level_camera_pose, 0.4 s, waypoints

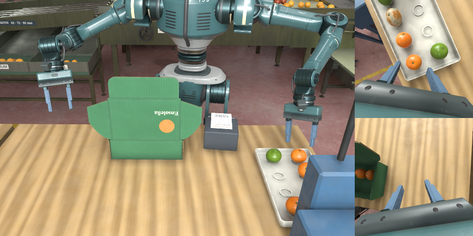R -394 530 1006, 15 90 -42, -94 0 -33, 55. L 414 610 929, -2 95 -32, -79 18 59, 68. Base. Camera 692, 0 49 87, 100 -1 0
R402633502515590458406500467055 L603653482498595468421518559068 B500500500

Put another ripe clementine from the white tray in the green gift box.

R402633502515589457405500468055 L604665479498595468421518559062
